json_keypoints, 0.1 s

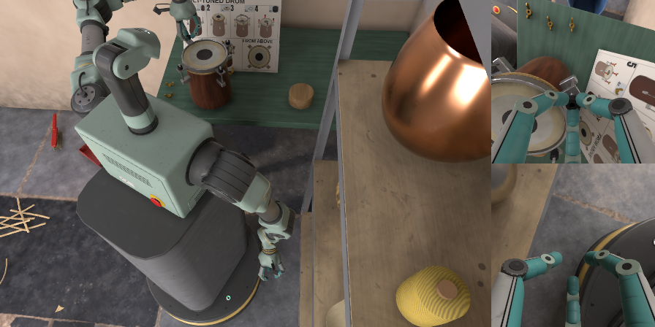R 88 -314 333, -34 -25 -91, -28 95 -15, 36, tips 0 -26 146, 22 13 147, -22 13 147. L 551 329 1004, 0 0 -100, 36 93 0, 12, tips 0 13 145, 13 -8 145, -12 -7 145. Base. Camera -249 -478 1839, 43 31 -85, 53 -85 -4
{"right": {"points": [128.0, -284.6, 442.0, 95.4, -340.6, 337.2, 79.8, -287.9, 328.7], "thumb": [0.0, -25.7, 146.4], "index": [22.3, 12.9, 146.7], "middle": [-22.5, 12.9, 146.7]}, "left": {"points": [550.9, 329.2, 1124.4, 556.4, 343.9, 1004.4, 545.0, 314.0, 1004.5], "thumb": [0.0, 12.9, 145.1], "index": [12.8, -7.8, 144.9], "middle": [-12.2, -7.2, 145.0]}, "base": [0.0, 0.0, 0.000]}

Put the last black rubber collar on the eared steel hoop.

{"right": {"points": [128.0, -284.8, 442.0, 95.5, -340.8, 337.2, 79.8, -287.9, 328.6], "thumb": [0.0, -25.7, 147.0], "index": [23.0, 13.0, 146.6], "middle": [-22.0, 13.0, 146.6]}, "left": {"points": [551.2, 329.0, 1121.6, 554.6, 338.1, 1001.6, 547.5, 319.4, 1001.7], "thumb": [1.0, 6.3, 141.6], "index": [1.8, -0.9, 138.3], "middle": [-3.9, -4.0, 140.8]}, "base": [0.0, -0.1, 0.000]}
